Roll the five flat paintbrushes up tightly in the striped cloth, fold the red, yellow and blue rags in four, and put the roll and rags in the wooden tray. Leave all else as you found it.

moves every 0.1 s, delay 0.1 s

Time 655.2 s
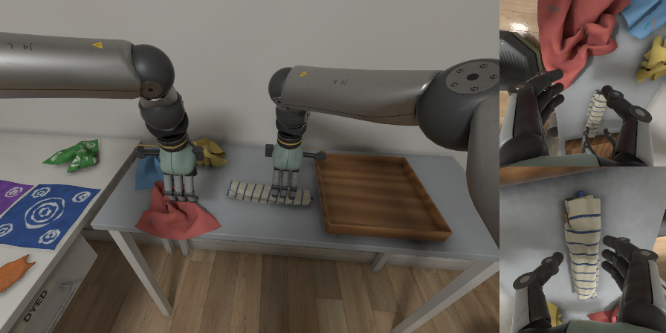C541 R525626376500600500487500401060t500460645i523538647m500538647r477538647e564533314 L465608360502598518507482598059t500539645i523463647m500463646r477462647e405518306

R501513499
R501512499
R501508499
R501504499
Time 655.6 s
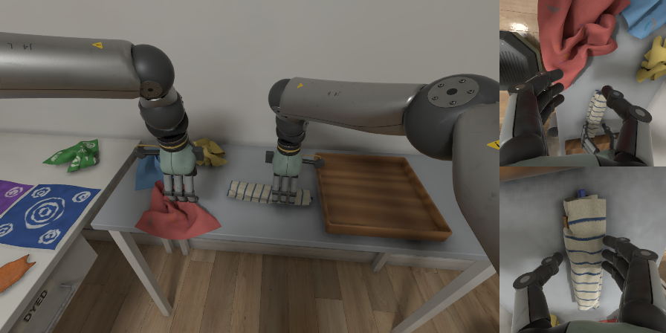C541 R526632377500600499487499401061t500460645i523538647m500538647r477538647e563537315 L465608360502598518507482598059t500539645i523463647m500463646r477462647e405518306

hold
hold
hold
hold
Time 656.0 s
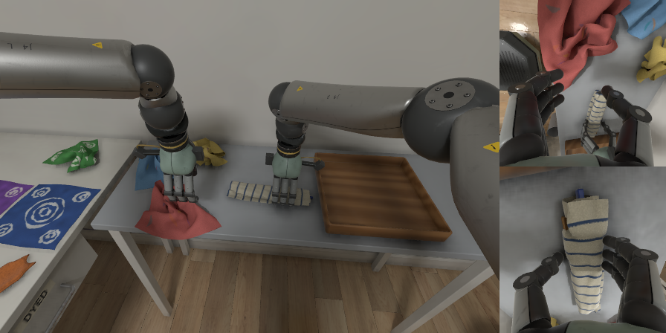C541 R526633377500600499487499401061t500460645i523539647m500538647r477538647e563538315 L465608360502598518507482598059t500539645i523463647m500463646r477462647e405518306

R500500498
R501501498
R501502498
R501501499
R501501499
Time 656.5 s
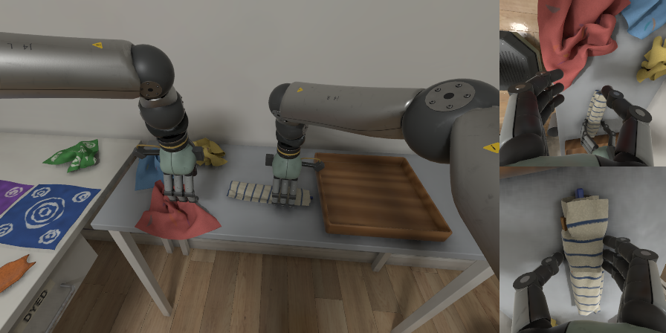C541 R526634377500600499487499401061t500460645i523539647m500538647r477538647e563538315 L465608360502598518507482598059t500539645i523463647m500463646r477462647e405518306

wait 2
Rt500504500i500496500m500496500r500496500
Rt500505500i500495500m500495500r500495500
Ri500495500
R501502498t500505500i500495500m500495500r500495500
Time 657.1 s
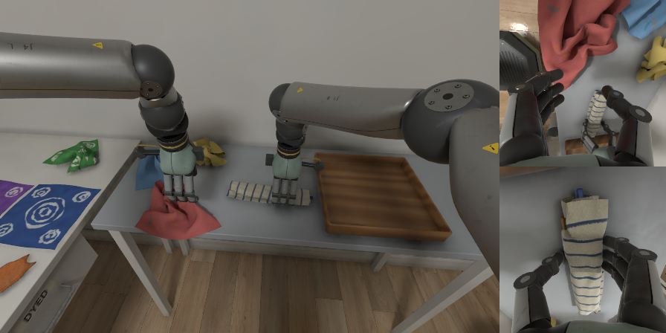C541 R526634377500600499487499401057t500461645i523536647m500536647r477537647e563538315 L465608360502598518507482598059t500539645i523463647m500463646r477462647e405518306

Rt500505500i500495500m500495500r500495500
Rt500505500i500495500m500494500r500495500
R501501499t500506500i500495500m500494500r500494500
Ri500495500m500494500r500494500
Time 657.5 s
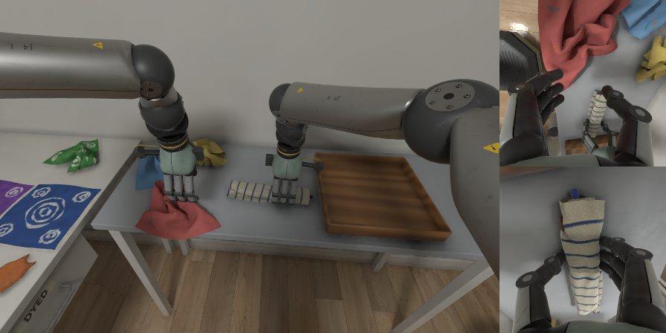C541 R526634377500600500487500401049t500465645i523531647m500531647r477533647e564538315 L465608360502598518507482598059t500539645i523463647m500463646r477462647e405518306

Rt500506500i500494500m500494500r500494500
Ri500494500m500494500r500494500
Rt500506499i500494499m500494499r500494499
R501502498t500502499i500493499m500493499r500494499
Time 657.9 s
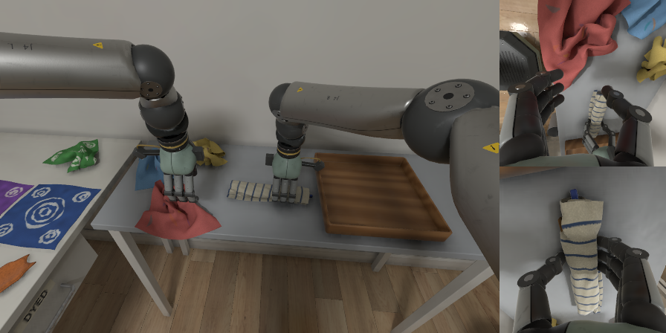C541 R526634377500600500487500401043t500466646i523527647m500527647r477527647e563538315 L465608360502598518507482598059t500539645i523463647m500463646r477462647e405518306

Ri500494499m500494499r500494499
Ri500495500m500494500r500495500
Rt500501500i500495500r500495500
Rt500501500i500495500m500494500r500495500
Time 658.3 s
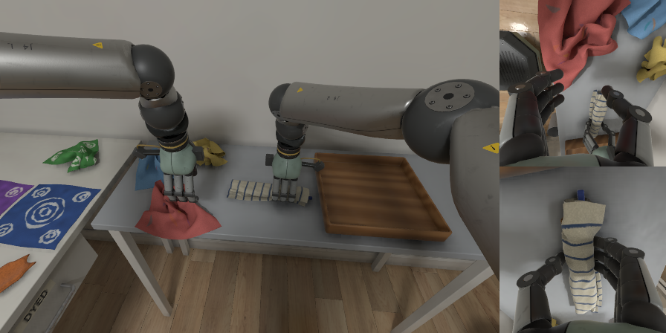C541 R526634377500600500487500401039t500466645i523521647m500523647r477522647e564538315 L465608360502598518507482598059t500539645i523463647m500463646r477462647e405518306

Rt500501500i500494500m500493500r500494500
Ri500494500r500494500
Ri500494500m500493500r500494500
R501501499t500501499i500494499m500492499r500493499
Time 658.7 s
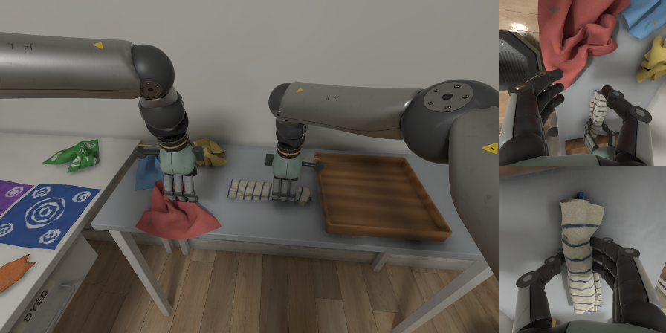C541 R526634377500600499487499401038t500465645i523516647m500520648r477518647e563538315 L465608360502598518507482598059t500539645i523463647m500463646r477462647e406518306

Ri500493499m500492499r500493499
R501502499t500501499i500493499m500492499r500493499
Rt500501499i500498499m500493499r500494499
Rt500501500m500494499r500494499
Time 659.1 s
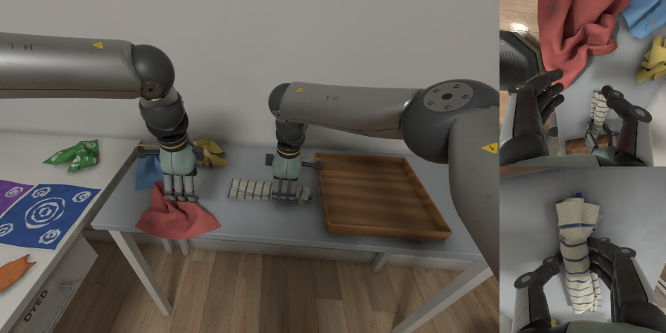C541 R526634377500600499487499401035t500462645i523512647m500514647r477513647e563538315 L465608360502598518507482598059t500539645i523463647m500463646r477462647e406518306

R501501499t500501500m500494499r500494499
Rt500501500m500494500r500494500
Rt500501500m500494500r500494500
Rt500501500m500493499r500494499
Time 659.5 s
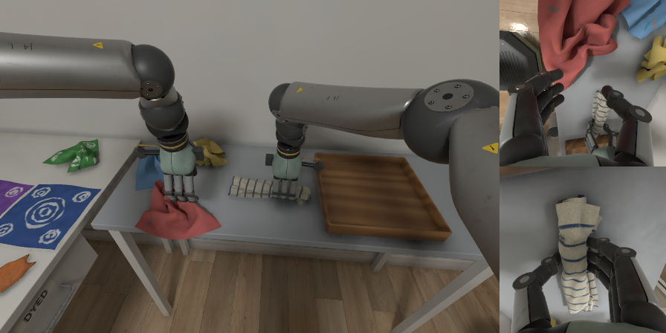C541 R526634377500600499487499401034t500459645i523512647m500510647r477509647e563538315 L465608360502598518507482598059t500539645i523463647m500463646r477462647e405518306

R501502499t500501500m500492499r500493499
Rt500501500m500492499r500493499
Rm500496499r500498499
R501502499t500507499i500498499m500495497r500497497
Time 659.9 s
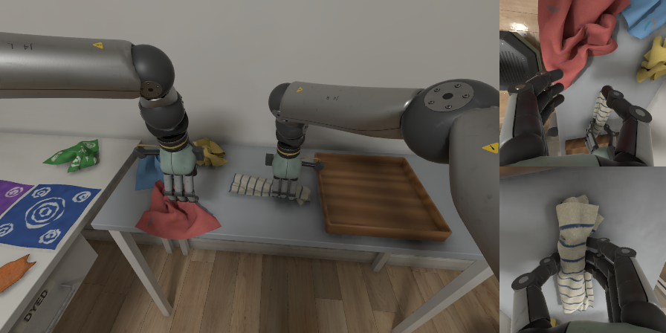C541 R526633377500600499487499401034t500456645i523512646m500508648r477505648e563538315 L465608360502598518507482598059t500539645i523463647m500463646r477462647e406518306

Rt500511499i500496499m500494497r500496497
R501501499t500511499
Rt500511499
Rm500494497
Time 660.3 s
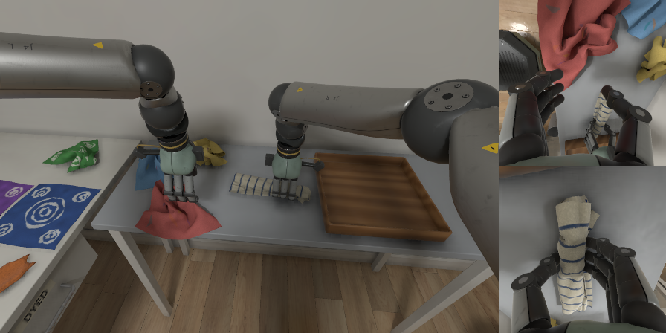C541 R526634377500600499487499401032t500458645i523510646m500507647r477504646e563538315 L465608360502598518507482598059t500539645i523463647m500463646r477462647e405518306

Rr500495498
R501501499i500497499
R501502499
hold
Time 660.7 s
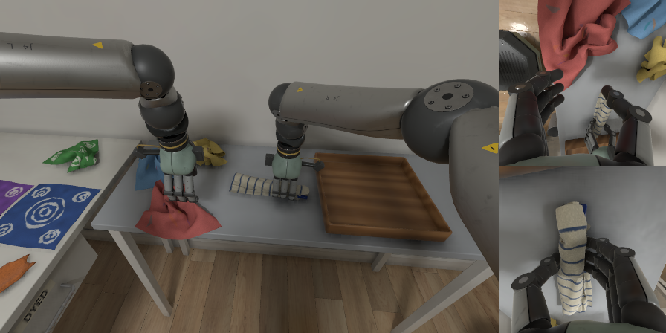C541 R526634377500600499487499401033t500458645i523510646m500508647r477504646e563538315 L465608360502598518507482598059t500539645i523463647m500463646r477462647e405518306

R501501498m500493498
hold
hold
hold
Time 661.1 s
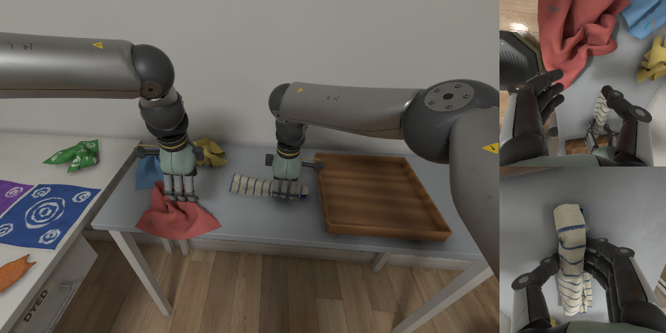C541 R526634377500600499487499401031t500458645i523509646m500507647r477504646e563538315 L465608360502598518507482598059t500539645i523463647m500463646r477462647e405518306

R501502499
hold
R501501499
hold
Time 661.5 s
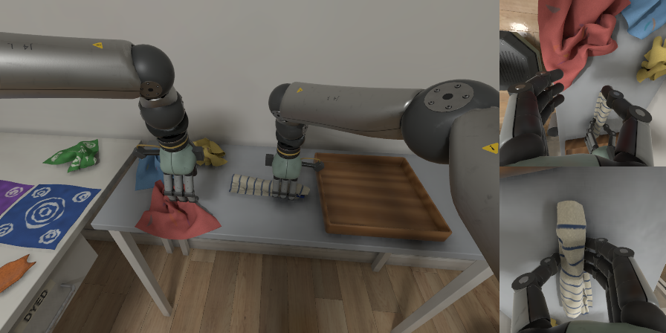C541 R526634377500600499487499401031t500458645i523509646m500507647r477504647e563538315 L465608360502598518507482598059t500539645i523463647m500463646r477462647e405518306

hold
hold
Rt500510499
hold
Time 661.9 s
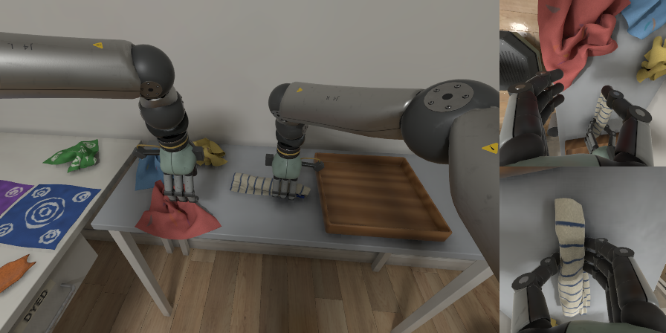C541 R526634377500600499487499401031t500458645i523509646m500507647r477504646e563538315 L465608360502598518507482598059t500539645i523463647m500463646r477462647e406518306

hold
R501502499
hold
R501501499
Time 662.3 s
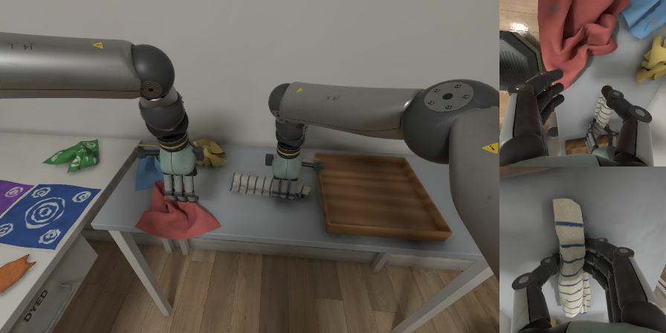C541 R526634377500600499487499401031t500459645i523509646m500507647r477504646e563538315 L465608360502598518507482598059t500539645i523463647m500463646r477462647e406518306

hold
hold
hold
hold
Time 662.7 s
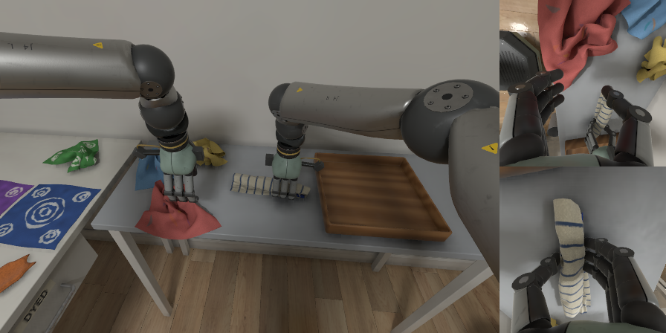C541 R526634377500600499487499401031t500459645i523509646m500507647r477504646e563538315 L465608360502598518507482598059t500539645i523463647m500463646r477462647e406518306

hold
hold
hold
hold
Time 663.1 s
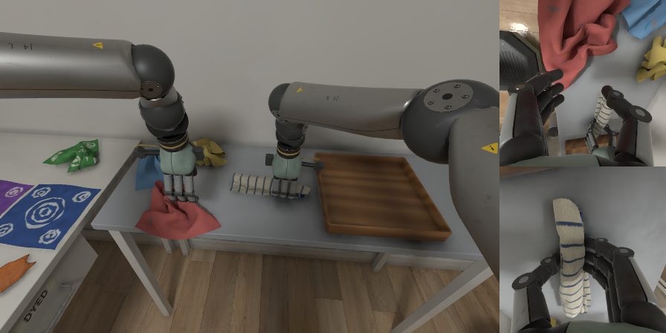C541 R526634377500600499487499401031t500459645i523509646m500507647r477504646e563538315 L465608360502598518507482598059t500539645i523463647m500463646r477462647e406518306

hold
hold
hold
hold
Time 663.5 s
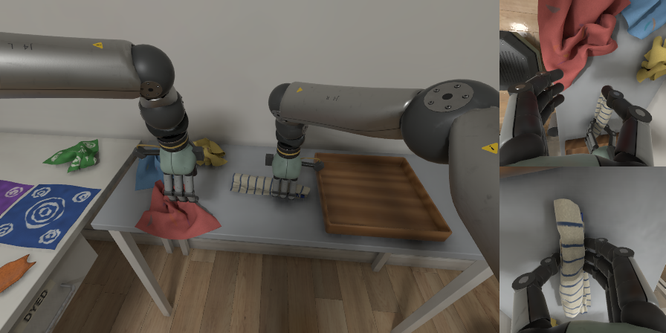C541 R526634377500600499487499401031t500459645i523509646m500507647r477504646e563538315 L465608360502598518507482598059t500539645i523463647m500463646r477462647e405518306

hold
hold
hold
hold
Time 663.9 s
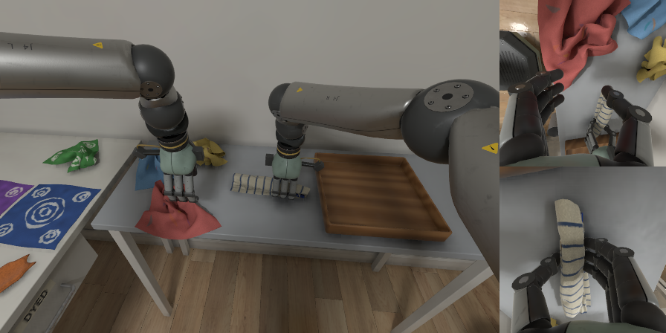C541 R526634377500600499487499401031t500459645i523509646m500507647r477504646e563538315 L465608360502598518507482598059t500539645i523463647m500463646r477462647e405518306

hold
hold
hold
hold
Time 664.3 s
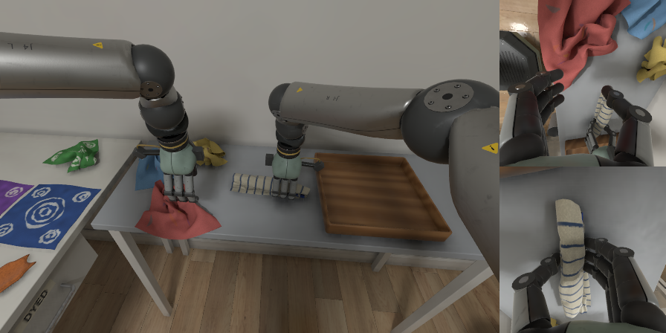C541 R526634377500600499487499401031t500459645i523509646m500507647r477504646e563538315 L465608360502598518507482598059t500539645i523463647m500463646r477462647e405518306

hold
Ri500498499
hold
hold
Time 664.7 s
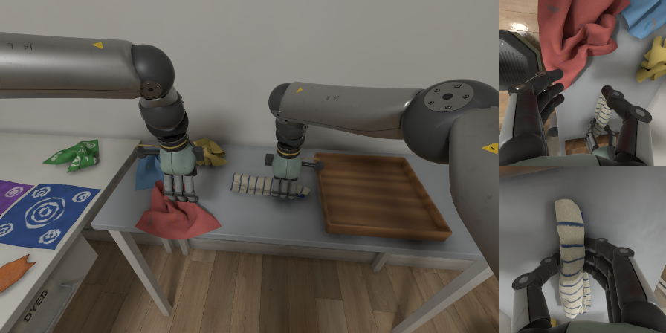C541 R526634377500600499487500401031t500459645i523509646m500507647r477504646e563538315 L465608360502598518507482598059t500539645i523463647m500463646r477462647e405518306

hold
hold
hold
hold
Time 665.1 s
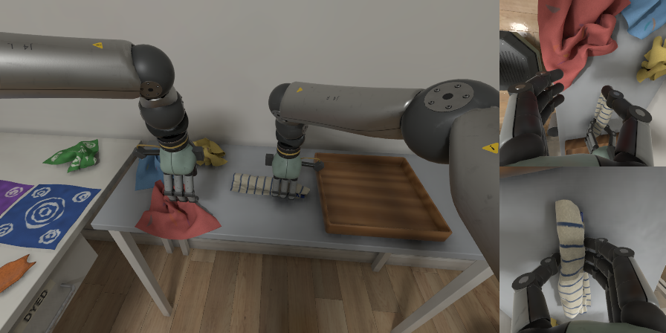C541 R526634377500600500487500401031t500459645i523509646m500507647r477504646e563538315 L465608360502598518507482598059t500539645i523463647m500463646r477462647e405518306

hold
hold
Rm500493498r500495498
Rt500508499i500498500m500494498r500495499
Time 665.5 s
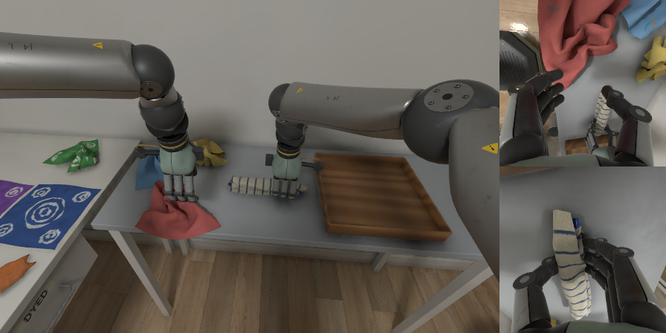C541 R526634377500600499487499401025t500462645i523507645m500504646r477502646e563538315 L465608360502598518507482598059t500539645i523463647m500463646r477462647e405518306

Ri500498500
Ri500498500
Rt500508499i500498500m500495499r500496499
hold
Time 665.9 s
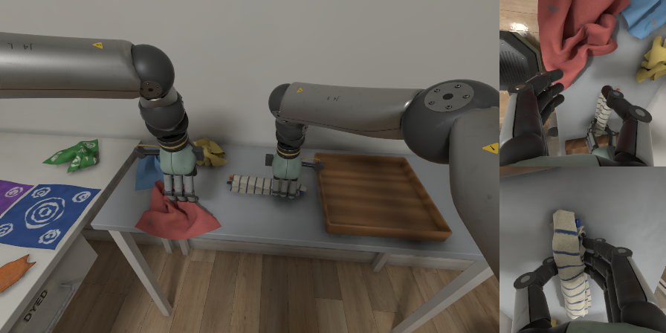C541 R526634377500600500487500401022t500463645i523506645m500503646r477500646e563538315 L465608360502598518507482598059t500539645i523463647m500463646r477462647e405518306

hold
Rt500504500i500507502m500505501r500506502
Rt500496500i500526503m500522502r500526503
Rt500489501i500533502m500541501r500540502
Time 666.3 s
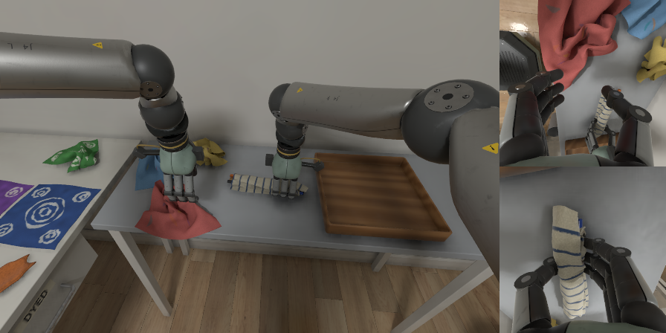C541 R526634377500600499487499401021t500464645i523506646m500502646r477501646e563538315 L465608360502598518507482598059t500539645i523463647m500463646r477462647e405518306

Rt500488500i500535499m500538500r500536500
Ri500528498m500531498r500529499
Ri500513499m500523496r500527496
Rt500498500i500503500r500522496
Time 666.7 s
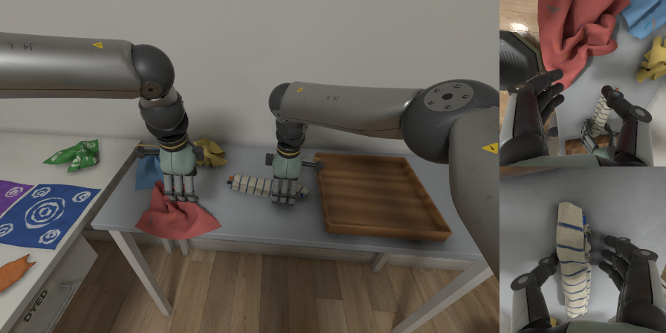C541 R526634377500600499487499401069t500454645i523544647m500541647r477536647e563538315 L465608360502598518507482598059t500539645i523463647m500463646r477462647e405518306

Ri500498500m500501500r500516497
Rm500494501r500499500
Rt500501500i500499500m500496502r500495502
Rt500506500i500497500m500496501r500491503
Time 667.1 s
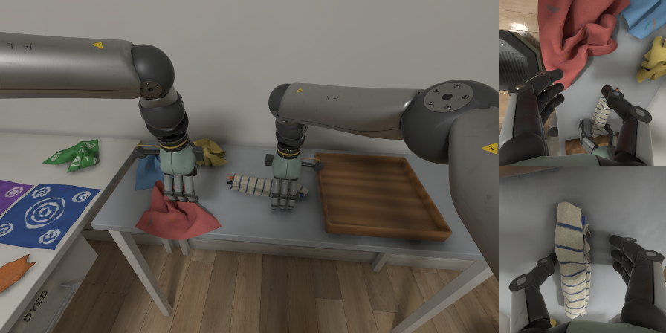C541 R526634377500600499487499401080t500453645i523547647m500550646r477556644e563538315 L465608360502598518507482598059t500539645i523463647m500463646r477462647e405518306

Rt500511500i500495500m500495501r500491502
Rt500514499i500493500m500493500r500491501
R501500498
R501499498t500510499i500494500m500493500r500492500
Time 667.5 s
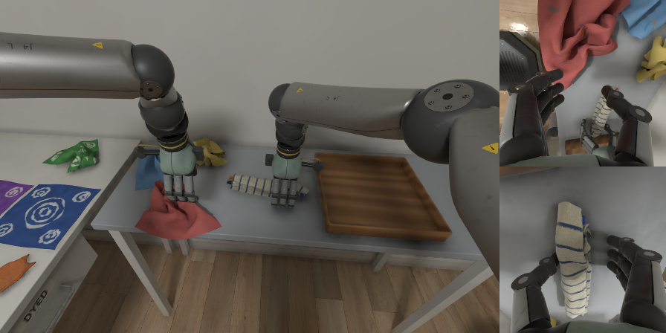C541 R526634377500600500487500401068t500460645i523543646m500545647r477546647e563538315 L465608360502598518507482598059t500539645i523463647m500463646r477462647e405518306

R501498498i500494500m500494500r500493500
R501495498t500493501i500499500m500498500r500496500
R501492498t500488501i500505500m500503500r500502500
R501489497t500485501i500509500m500507500r500507500
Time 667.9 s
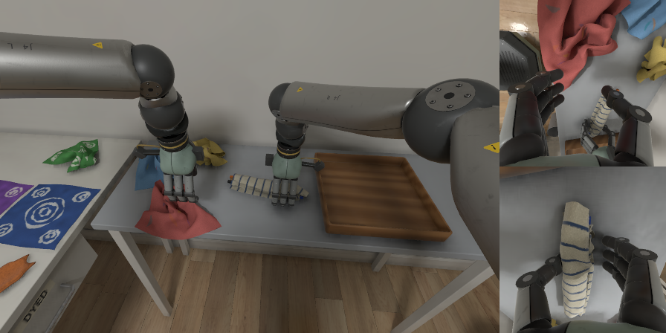C541 R526633376500600499487499401054t500467644i523537647m500539647r477539647e564537315 L465608360502598518507482598059t500539645i523463647m500463646r477462647e405518306

R502486496t500490500
R506482495r500504500
R509480493
R510479491
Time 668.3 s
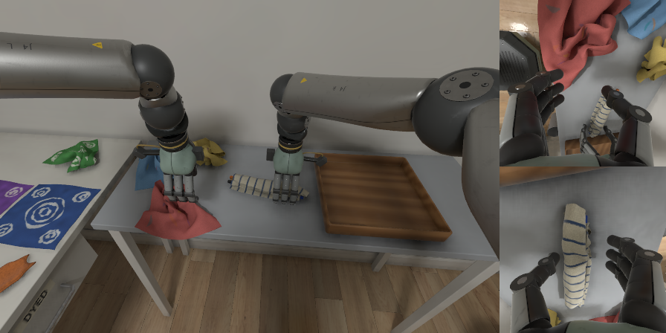C541 R527628376500600499487500401074t500454645i523545647m500545647r477545647e566534314 L465608360502598518507482598059t500539645i523463647m500463646r477462647e405518306

R510480490
R510482490
R509486492
R505493495
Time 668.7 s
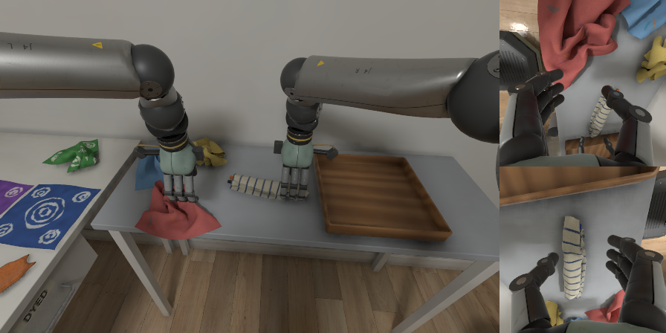C541 R531619372500600500487500401075t500453645i523546647m500545647r477546647e572528312 L465608360502598518507482598059t500539645i523463647m500463646r477462647e405518306

R502497497
hold
hold
hold
R501500497
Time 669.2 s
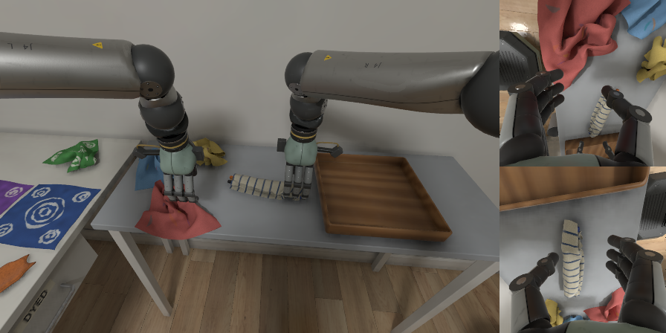C541 R532617371500600499487499401075t500453645i523546647m500545647r477546647e574526311 L465608360502598518507482598059t500539645i523463647m500463646r477462647e405518306

R501500496 B502500500
R500499495 B504500500
R500499494 B506500500
R500500492 B507500500
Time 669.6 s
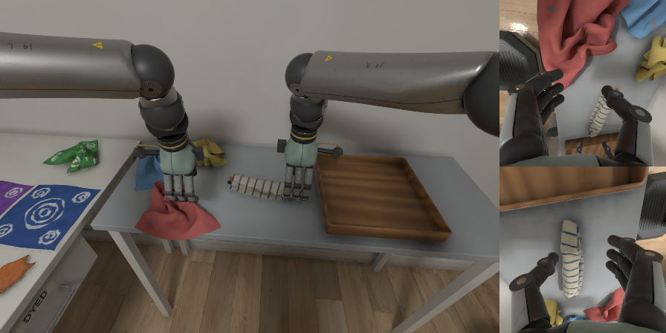C541 R532617370500600499487499401075t500453645i523546647m500545647r477546647e575526311 L465608360502598518507482598059t500539645i523463647m500463646r477462647e405518306

R500499491 B508500500
R500499488 B510500500
R500499487 B511500500
R500500487 B512500500
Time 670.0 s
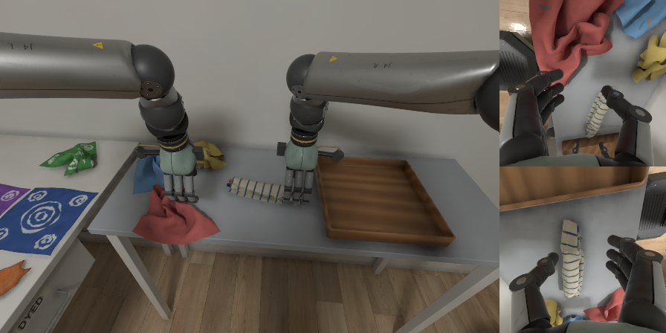C541 R532617367500600499487499401075t500453645i523546647m500545647r477546647e578525310 L465608360502598518507482598059t500539645i523463647m500463646r477462647e405518306

R499499486 B513500500
R499499485 B514500500
R499499484 B515500500
R499499483 B516500500
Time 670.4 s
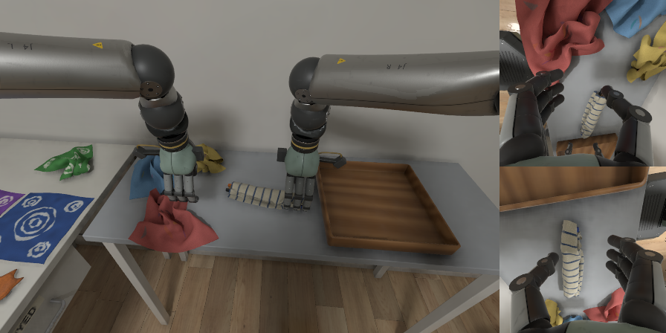C541 R531617361500600499487499401075t500453645i523546647m500545647r477546647e582525309 L465608360502598518507482598059t500539645i523463647m500463646r477462647e405518306

R499499483 B516500500
R499499482 B516500500
R499499482 B516500500
R499499482 B516500500
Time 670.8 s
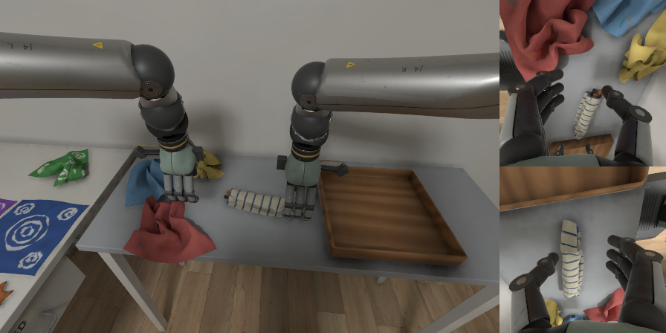C541 R531617354500600499487499401075t500453645i523546647m500545647r477546647e586524307 L465608360502598518507482598059t500539645i523463647m500463646r477462647e405518306

R499500482 B517500500
R499500483e506497497 B516500500
R499500484 B516500500
R499499484 B515500500
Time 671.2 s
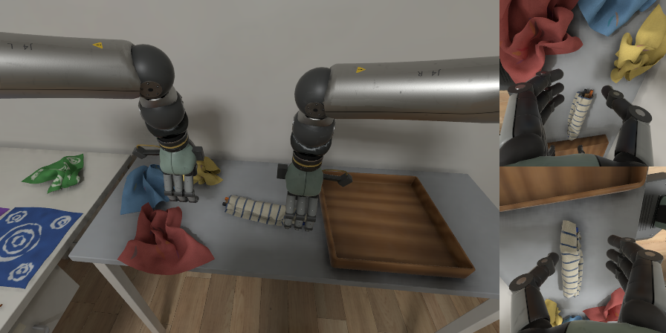C541 R530618346500600499487499401075t500453645i523546647m500545647r477546647e589523306 L465608360502598518507482598059t500539645i523463647m500463646r477462647e405518306

R499499484 B514500500
R499499485 B513500500
R499499487 B512500500
R499499488 B512500500
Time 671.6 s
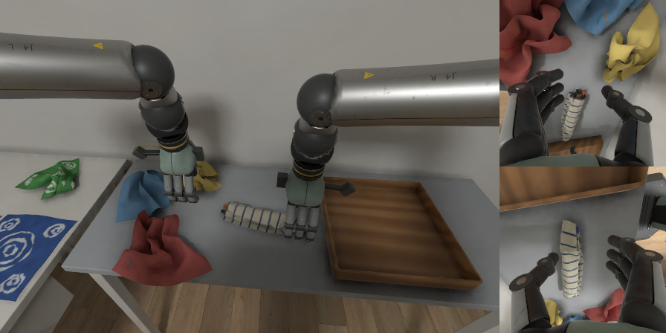C541 R530618340500600499487499401075t500453645i523546647m500545647r477546647e592523305 L465608360502598518507482598059t500539645i523463647m500463646r477462647e405518306

R500499489 B510500500
R500499491 B509500500
R500499491 B507500500
R500499493 B505500500
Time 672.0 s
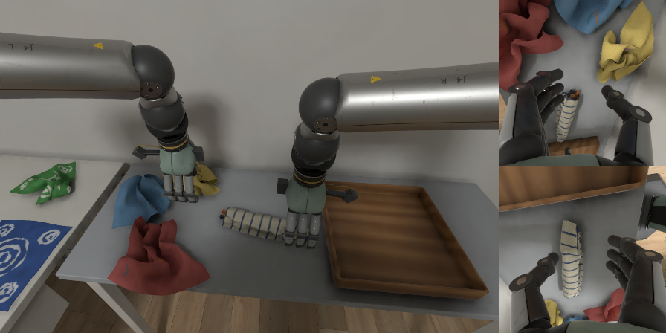C541 R530618336500600499487499401075t500453645i523546647m500545647r477546647e593523304 L465608360502598518507482598059t500539645i523463647m500463646r477462647e405518306

R500500495 B504500500
R499499497
R500499498
hold
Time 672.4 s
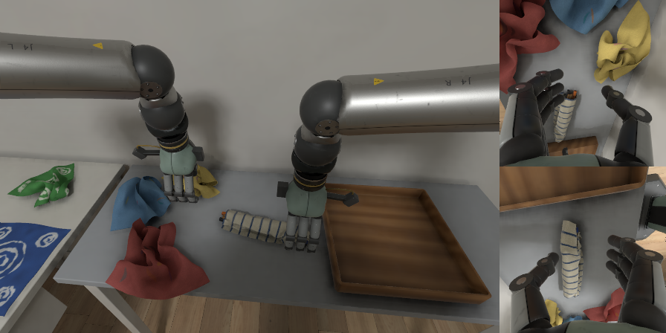C541 R529618334500600499487499401075t500453645i523546647m500545647r477546647e594523304 L465608360501598518507482598059t500539645i523463647m500463646r477462647e405518306

hold
hold
hold
L500500499499498500500t500502500i500498500m500498500r500498500
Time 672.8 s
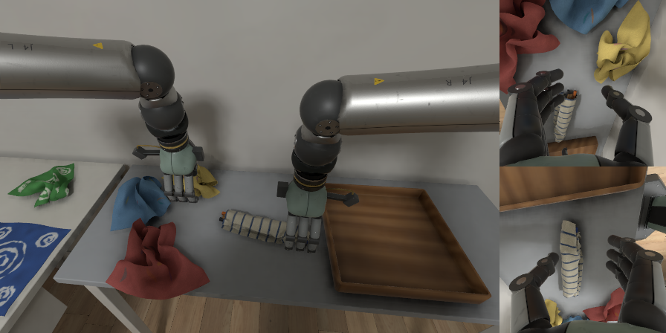C541 R529618334500600499487499401075t500453645i523546647m500545647r477546647e594523304 L465608360502598518507482598059t500539645i523463647m500463646r477462647e405518306

L500501499499496499500t500505500i500494500m500494500r500494500
L500503499498494498500t500509500i500491500m500491500r500491500
L499504499496490497500t500511500i500489500m500489500r500489500
L499506499495487496500t500511500i500489500m500489500r500490500
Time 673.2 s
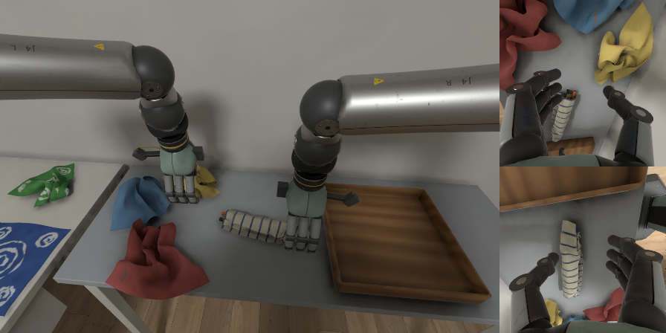C541 R529618334500600499487499401075t500453645i523546647m500545647r477546647e594523304 L464609360502599516501484599068t500543645i523458647m500458647r477457647e405519307

L499507499494486496500m500493500
L499507498494486496500i500496500r500496499
L499506499494485496500
L499507499494485496500
